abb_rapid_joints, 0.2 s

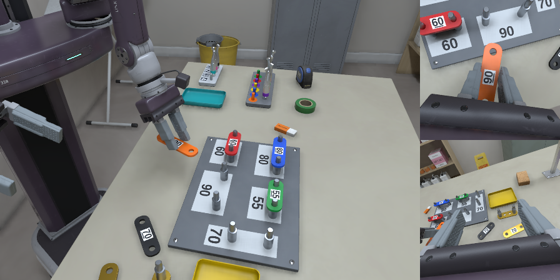R joints 21 -4 60 108 -54 -57 -160, 479 -183 259, 83 42 -38, 42 -90 -8, 94. L joints -15 41 15 123 -161 26 -2, 450 119 86, 46 3 -89, 5 -100 0, 31. Torso joints 750. Camera 895 -270 557, -52 58 -63, 76 65 -2
T_ROB_R: MoveAbsJ [20.6,-4.3,59.6,108.1,-54.1,-57.4,-160.3], vmax, fine, tool0;
T_ROB_R: g_MoveTo 94.0;
T_ROB_L: MoveAbsJ [-14.8,40.6,14.9,122.8,-161.0,25.7,-1.5], vmax, fine, tool0;
T_ROB_L: g_MoveTo 31.4;
Set_torso [750.3];

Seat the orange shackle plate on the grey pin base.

T_ROB_R: MoveAbsJ [20.6,-4.4,59.7,108.1,-54.1,-57.4,-160.4], vmax, fine, tool0;
T_ROB_L: MoveAbsJ [-13.4,38.2,18.0,119.6,-164.8,23.2,-2.8], vmax, fine, tool0;
T_ROB_L: g_MoveTo 21.4;
